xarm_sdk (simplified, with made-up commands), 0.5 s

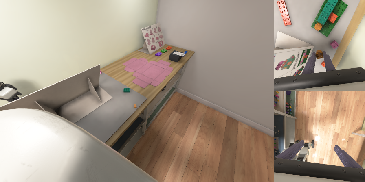R 330 -361 306, 0 0 -100, -16 -99 0, 128. L 104 746 91, 8 3 -100, -31 95 0, 30. Base. Head 30 46. Camera 140 40 563, 60 35 -72, 50 -87 0
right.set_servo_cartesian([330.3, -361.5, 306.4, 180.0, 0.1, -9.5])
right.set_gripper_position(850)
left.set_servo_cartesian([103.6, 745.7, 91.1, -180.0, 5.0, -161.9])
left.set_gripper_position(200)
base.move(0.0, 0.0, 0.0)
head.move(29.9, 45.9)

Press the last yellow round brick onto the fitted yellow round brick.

right.set_servo_cartesian([330.3, -361.5, 306.5, 180.0, 0.1, -9.5])
left.set_servo_cartesian([12.7, 726.6, 93.9, -180.0, 6.8, -196.2])
left.set_gripper_position(5)
head.move(29.8, 45.9)
